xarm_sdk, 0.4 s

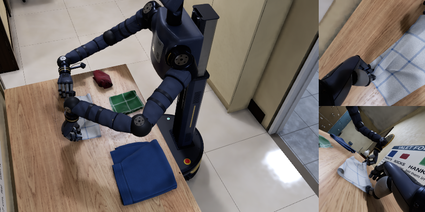R 578 -36 827, 9 68 -73, -1 74 68, 27, tips 15 26 124, 21 68 125, 4 68 125, -12 68 122, -27 70 109. L 570 213 828, -46 6 -88, -88 10 47, 0, tips 14 -44 124, 23 -51 126, 3 -48 126, -12 -47 122, -28 -49 109. Base. Camera 552 1165 2046, -25 -62 -74, -95 31 6
right.set_servo_cartesian([577.7, -36.5, 827.4, 137.3, 4.0, 176.9])
right.set_gripper_position(241)
right.move_thumb(15.1, 25.9, 124.0)
right.move_index(21.0, 67.8, 125.5)
right.move_middle(3.7, 68.5, 125.0)
right.move_ring(-12.1, 67.9, 121.9)
right.move_little(-27.3, 70.3, 109.5)
left.set_servo_cartesian([570.4, 212.6, 827.9, 152.2, 0.1, -96.6])
left.set_gripper_position(0)
left.move_thumb(14.3, -44.2, 123.7)
left.move_index(22.5, -51.5, 126.1)
left.move_middle(3.1, -47.8, 125.9)
left.move_ring(-12.2, -46.9, 121.9)
left.move_little(-27.8, -49.2, 109.2)
base.move(0.0, 0.0, 0.0)

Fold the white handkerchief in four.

right.set_servo_cartesian([582.3, -72.0, 835.7, 138.5, 4.1, 176.4])
right.set_gripper_position(261)
right.move_thumb(15.1, 23.6, 124.3)
right.move_index(21.0, 68.3, 125.5)
right.move_middle(3.7, 68.4, 125.0)
right.move_little(-27.2, 70.5, 109.5)
left.set_servo_cartesian([570.4, 212.3, 828.1, 152.2, 0.1, -96.6])
left.move_thumb(19.4, -74.7, 106.6)
left.move_index(18.6, -30.3, 115.7)
left.move_middle(4.6, -37.9, 120.3)
left.move_ring(-12.2, -46.8, 121.9)
left.move_little(-27.8, -49.7, 109.1)
